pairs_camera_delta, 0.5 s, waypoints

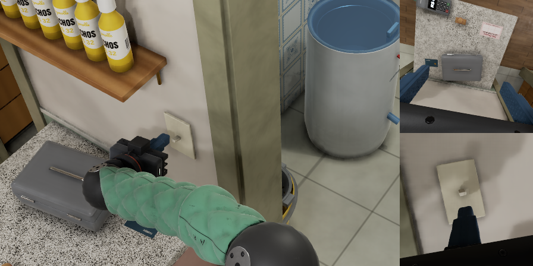R -78 16 1412, 48 -41 78, -88 -29 39, 0. L -471 -78 1237, 10 67 74, -78 -41 48, 110. Camera 2236, -10 -67 -74

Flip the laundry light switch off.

R: position x=-1 y=+0 z=-1 rotation rx=+0.3 ry=+0.0 rz=+0.0 grip=+1 | L: position x=-2 y=+1 z=-1 rotation rx=+0.0 ry=+0.1 rz=-0.1
